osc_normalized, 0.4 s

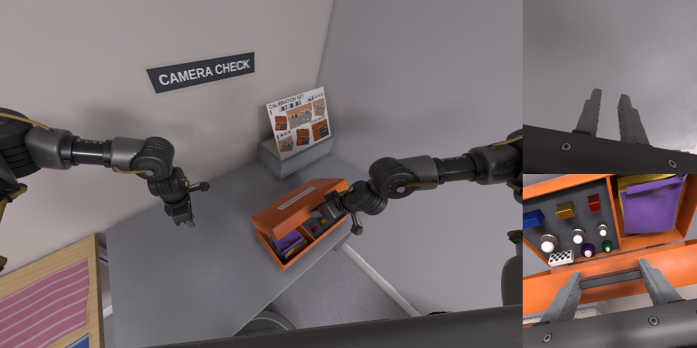R 467 -256 220, 42 24 -87, -51 86 0, 70. L 457 213 223, 0 0 -100, -96 -27 0, 22. Base. Head -5 46. Camera 129 -7 779, 69 -6 -72, -9 -100 0

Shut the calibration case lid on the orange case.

[-0.117, -0.070, -0.175, 0.057, -0.090, -0.001, -0.22, 0.000, 0.000, 0.000, 0.000, 0.000, 0.000, 0.59, 0.000, 0.000, 0.000, 0.000, 0.000]
